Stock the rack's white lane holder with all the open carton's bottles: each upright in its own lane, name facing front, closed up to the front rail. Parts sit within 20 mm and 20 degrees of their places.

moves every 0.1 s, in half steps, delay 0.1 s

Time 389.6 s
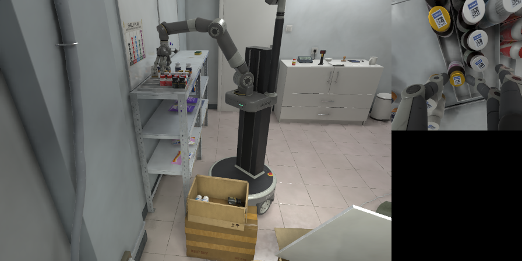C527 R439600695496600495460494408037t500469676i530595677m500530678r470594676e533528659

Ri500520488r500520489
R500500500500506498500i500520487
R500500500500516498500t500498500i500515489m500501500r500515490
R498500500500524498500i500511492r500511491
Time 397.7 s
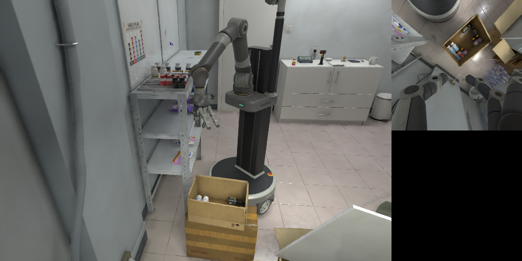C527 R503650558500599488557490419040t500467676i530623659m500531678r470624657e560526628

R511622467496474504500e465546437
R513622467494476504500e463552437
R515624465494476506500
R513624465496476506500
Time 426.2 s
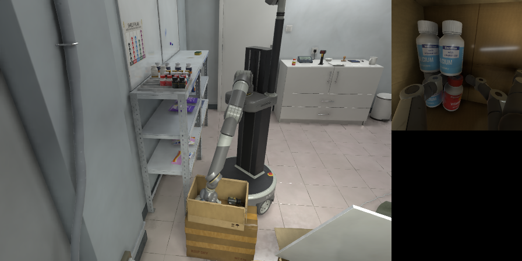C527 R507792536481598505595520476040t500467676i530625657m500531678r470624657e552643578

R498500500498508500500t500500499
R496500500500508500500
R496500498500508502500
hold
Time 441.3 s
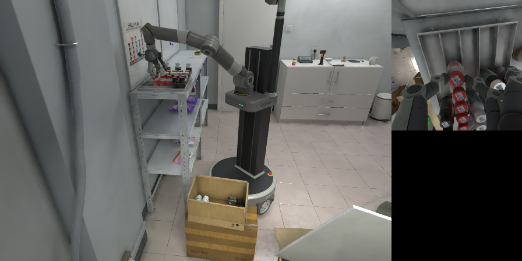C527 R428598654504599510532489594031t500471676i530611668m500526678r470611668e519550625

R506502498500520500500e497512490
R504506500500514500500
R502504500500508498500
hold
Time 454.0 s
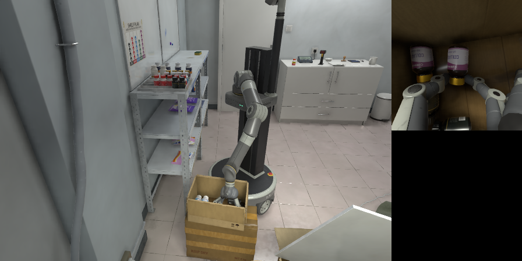C527 R545792530495593465409511541032t500472676i530625656m500527678r470625657e586638572

R498484500502500498500t500504499i500493506m500494498r500493506
R498464498506500498500i500494505r500492506
R500466498510500497500i500493505e453446488
R502484502512500495500i500493505r500495504e432458493
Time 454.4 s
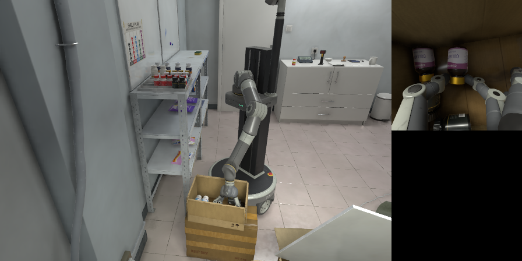C527 R545789529496594467409510541030t500473676i530618662m500527678r470618662e585634571

R498490496510500497500r500495503e426466498
R496494496510500499500e411470505
R498500500510500499500e382480515
R498498500508500499500e361484527
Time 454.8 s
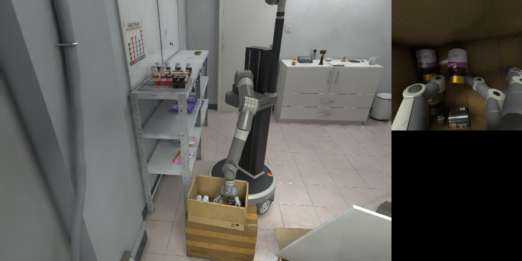C527 R545786529497597474410508542030t500473676i530611667m500527678r470611667e570626571

R497480488508500497500e358486541
R499472486517498493500e347502558
R489470481519498493500e375522558
R493474487523500490500e418532548
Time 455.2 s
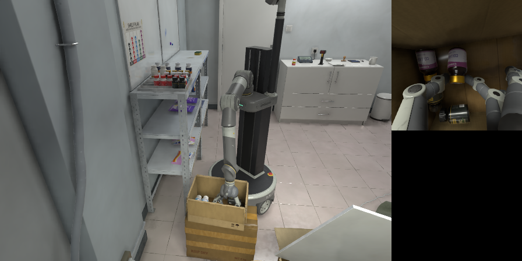C527 R544784528498598482410506542030t500473676i530611667m500527678r470610667e542625578

R495472486527500490500e455538533
R495464486531500490500e478540522
R491446481533500491500
R492426479531500490500
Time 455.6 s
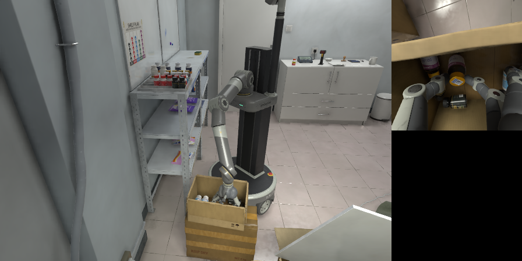C527 R543777525505600502410503543030t500473676i530611667m500527678r470610667e530632586

R495412484521498494500e498486496
R497404488508498501500e480450500
R496400494496500506500
R500400500487500507500
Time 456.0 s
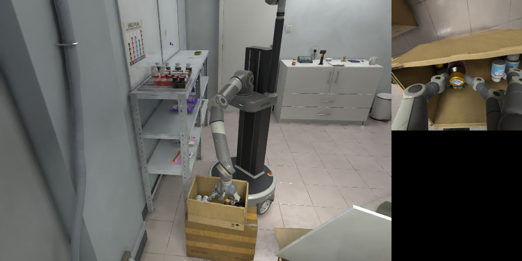C527 R541758521509598516410501543030t500473676i530611667m500527678r470610667e528627586

R502400504483500509500
R502402506483500509500
R502418504488500505500
R502440502492500503500
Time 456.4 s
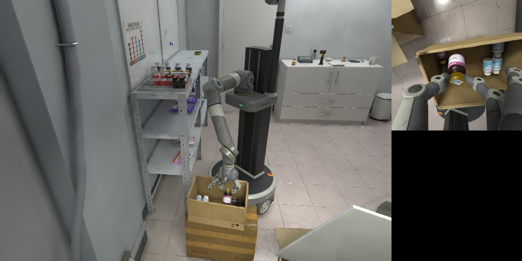C527 R541736521502600504410500543030t500473676i530611667m500527678r470610667e522602590

R502470502496500502500
hold
hold
R498500498
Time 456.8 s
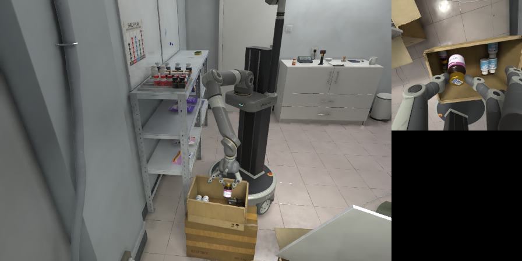C527 R542728522500600500410500543030t500473676i530611667m500527678r470610667e521593592

hold
hold
hold
R513490519502508504500
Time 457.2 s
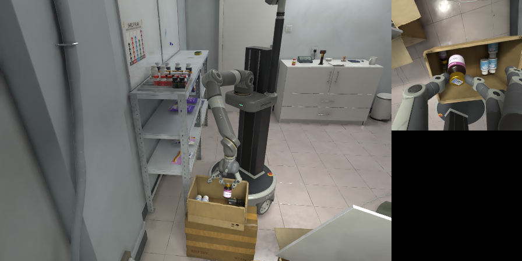C527 R542728521500600500410500543030t500473676i530611667m500527678r470610667e521593592

R525482540501518508500
R534476551501524510500
R537476559503526512500
R537474561505528514500
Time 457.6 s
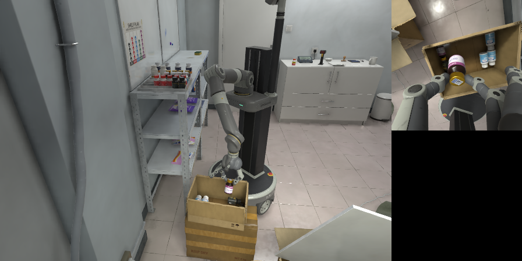C527 R545726527497600501414497551030t500473676i530611667m500527678r470610667e526584592

R539474561503528514500
R539474561503528514500
R537474561503528514500
R537474561501528514500
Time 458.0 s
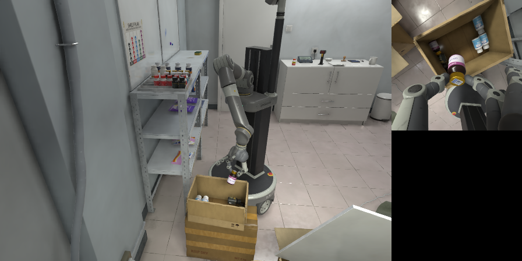C527 R554720542486599504430487570030t500473676i530611667m500527678r470610667e539570590

R539474561501526514500
R539474561501526514500
R538474557499526514500
R524476548493526509500
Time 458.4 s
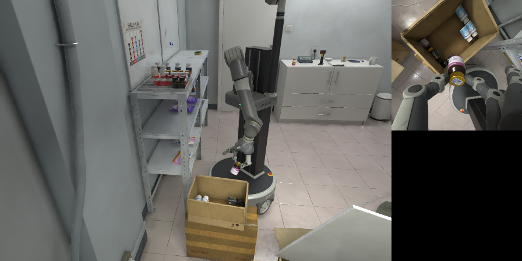C527 R562714556477597508448481583030t500473676i530611667m500527678r470610667e553560590

R511480539490526503500
R496484524484524497500
R485486513483524491500
R481486511481522488500
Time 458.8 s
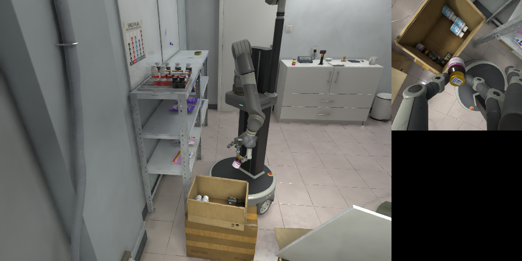C527 R565710564475597504466488593030t500473676i530611667m500527678r470610667e562551593

R479488510481522488500
R481488511481522486500
R481488509481520486500e522474522
R485490507487516489500e537480511
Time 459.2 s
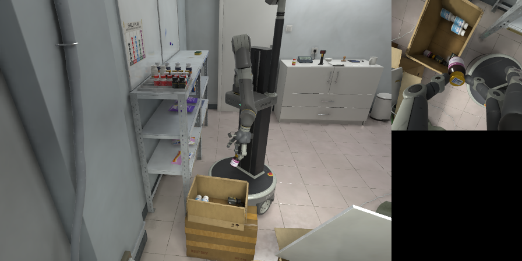C527 R561707566484599493482504598030t500473676i530611667m500527678r470610667e562545599

R491492507491512491500e542486505
R491494507493510493500e505492508
R491494509494510494500e457494517
R488494505493510491500e426498524
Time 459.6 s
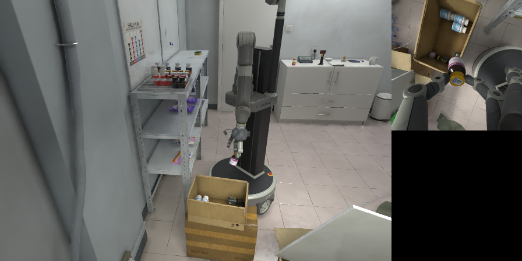C527 R559706567490599486492513599030t500473676i530611667m500527678r470610667e567541602

R488494503491512491500e413502531
R490494505489514491500e413504535
R488490505489514489500e414504541
R485490507487514485500e412506547
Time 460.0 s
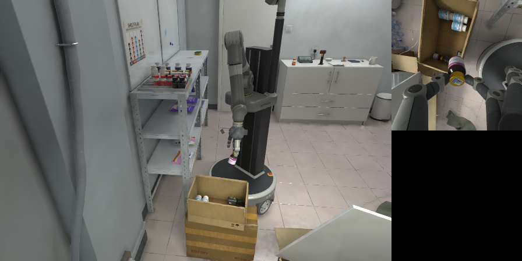C527 R557704568495598480503520598030t500473676i530611667m500527678r470610667e550541608

R484490505487518485500e413510553
R478494494491522485500e435512541
R473500484495524486500e464510519
R476506476501522490500e503504490
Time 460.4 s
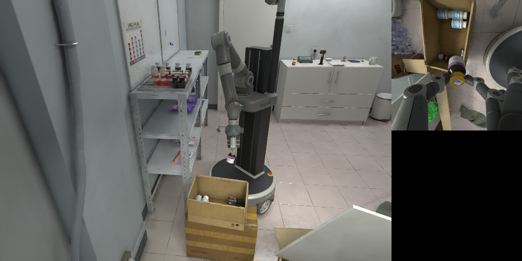C527 R553702569501596473520527594030t500473676i530611667m500527678r470610667e534543617

R476508472506518494500e539498467
R478508468508516495500
R478508468508516497500
R478508470508516499500
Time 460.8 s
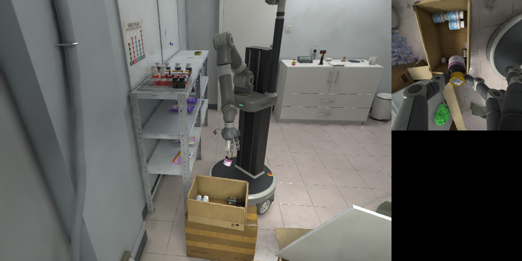C527 R548704563504597475535522591030t500473676i530611667m500527678r470610667e540544612

R480506470508516499500e585508447
R478508468508518499500e578516450
R471512460512522499500e579530444
R468514453514526499500e583542438
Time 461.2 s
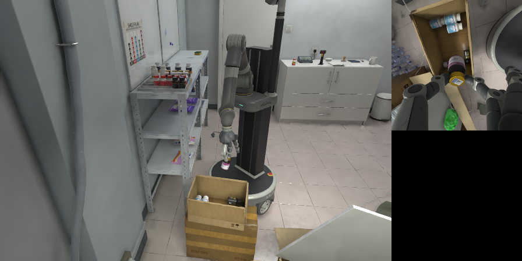C527 R543706556503598481547515587030t500473676i530611667m500527678r470610667e557546600

R466514451514528501500e581552438
R464514451514528501500
R464514449514528501500
R466516453512526501500
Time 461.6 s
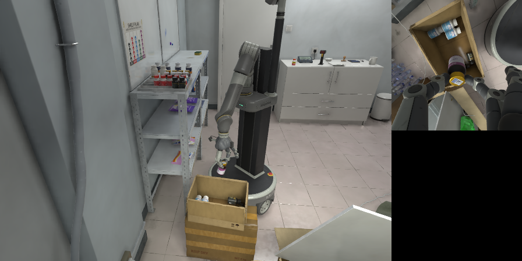C527 R535709545502600491564506576030t500473676i530611667m500527678r470610667e573557587

R471514460510522503500e535560465
R476508470508516503500e532552472
R489504483e519528485
hold
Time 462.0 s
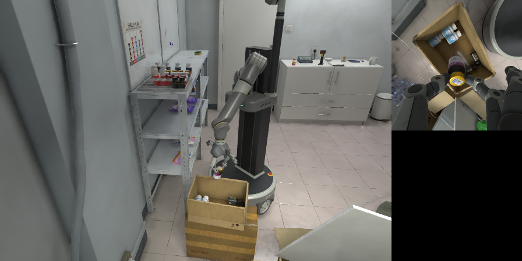C527 R530712537500600499576500566030t500473676i530611667m500527678r470610667e581570579

hold
hold
hold
R500498502500502500500
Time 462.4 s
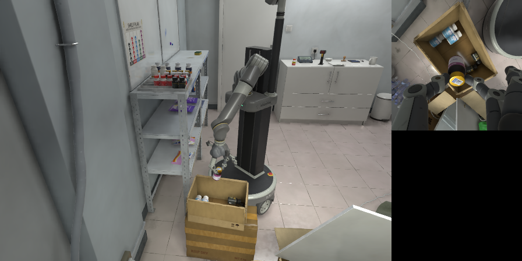C527 R529712536500600500577500564030t500473676i530611667m500527678r470610667e581571578

R498492504500496500500t500505498i500499501m500492498r500500501
R493472511500482500500t500508497i500494503m500488497r500496503
R486446521500466502500i500492505r500493505
R479418532500450502500i500492505m500487497r500492505
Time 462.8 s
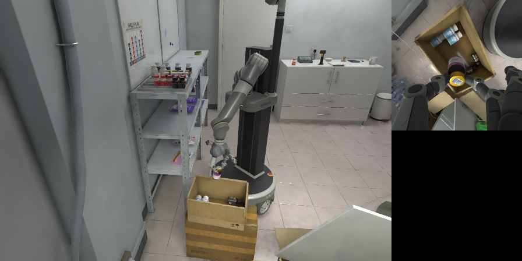C527 R528710537500600500573500569030t500473676i530610668m500526678r470610668e581568580

R475402538502438502500i500492504r500492505
R473394542502432502500i500493504m500487496r500494503
R472390544504428502500
R470388546504428502500t500508498i500496502r500497501
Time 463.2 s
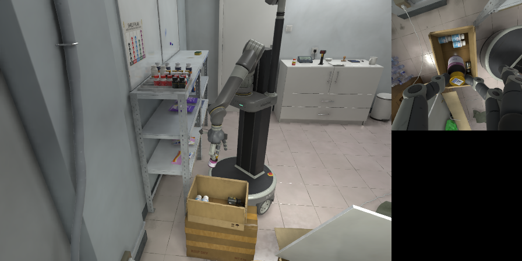C527 R523690545498600499536502593029t500474676i530599674m500526678r470601674e577550592

R470388546504430502500r500496501
R470386546506430504500
R470384546506432504500
R470382548506440502500
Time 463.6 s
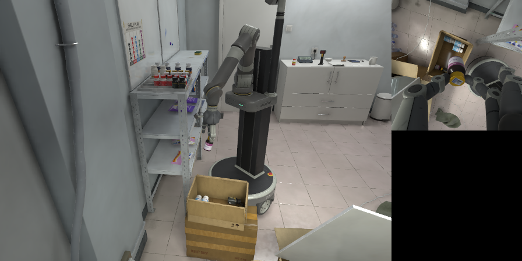C527 R516665555495600499482500598029t500474676i530595676m500526678r470596675e574533610

R468380550506448502500
R470380550506454502500
R472380550506458502500
R472380550506460502500
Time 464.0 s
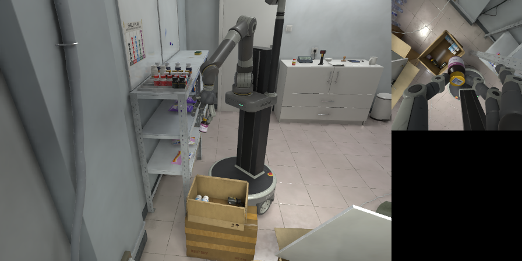C527 R510639566493600499444497583029t500474676i530595676m500526678r470595675e573522631

R470380550506460504500
R468382554506460504500
R467386560506462502500
R463392567506464502500
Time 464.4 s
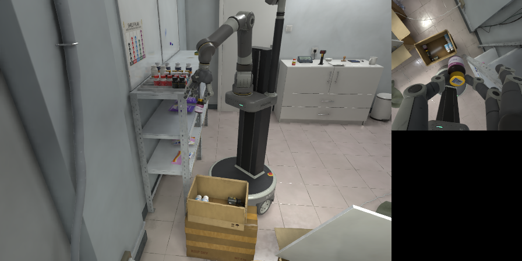C527 R504616575490599499424493564029t500474676i530595676m500526678r470595675e573517649

R458398575508464503500
R458402579508466503500
R453406581508466503500
R451412586508466503500
